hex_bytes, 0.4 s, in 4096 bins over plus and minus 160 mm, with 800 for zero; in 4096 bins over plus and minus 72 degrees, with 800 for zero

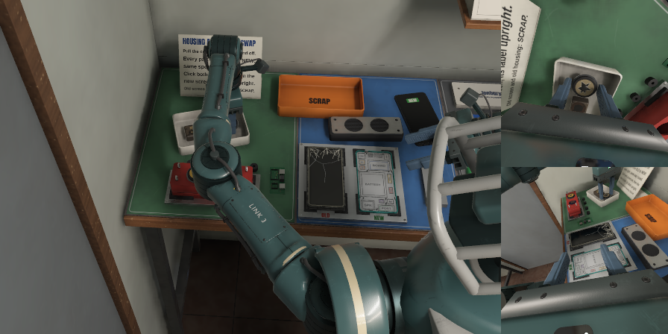R 317 866 746, -85 51 11, 13 1 99, 58. L -53 977 936, 0 100 1, 22 0 -98, 48. Base. Camera 1010, 0 77 63, 100 0 0

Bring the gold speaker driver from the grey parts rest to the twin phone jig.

583AAC5116C28098B87808008008008008008008FF800800800
